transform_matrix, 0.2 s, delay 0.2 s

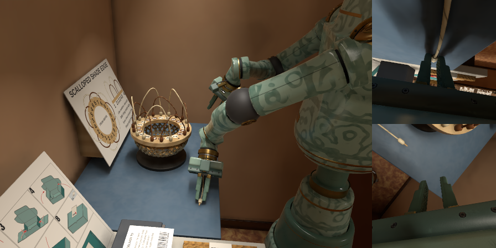R 448 -118 184, 44 -18 -88, 84 -26 47, 24. L 404 207 17, -5 71 -70, -100 -7 0, 12. Base. Camera 250 920 651, 25 -85 -46, -95 -30 3
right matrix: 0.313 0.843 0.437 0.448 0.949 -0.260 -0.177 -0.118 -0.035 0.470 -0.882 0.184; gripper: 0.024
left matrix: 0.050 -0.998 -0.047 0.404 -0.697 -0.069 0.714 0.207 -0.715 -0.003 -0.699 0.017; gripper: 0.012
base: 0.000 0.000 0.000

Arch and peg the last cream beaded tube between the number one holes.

left matrix: 0.062 -0.997 -0.043 0.404 -0.761 -0.075 0.644 0.205 -0.646 -0.007 -0.763 0.048; gripper: 0.000
